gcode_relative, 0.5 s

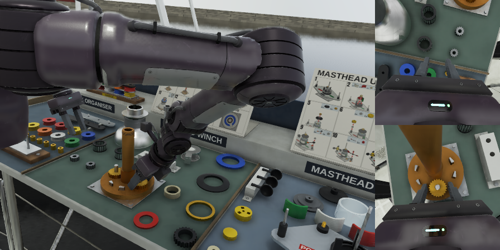R 431 -115 34, 7 55 -83, 99 -13 0, 52. L 495 211 84, 6 -41 -91, -99 -13 0, 41. Base. Camera -148 -561 501, 82 44 -37, 50 -86 8

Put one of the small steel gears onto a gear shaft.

T1 G91 G1 X-11.2 Y-6.7 Z46.1 A0.4 B-0.1 C-6.8 S41.5
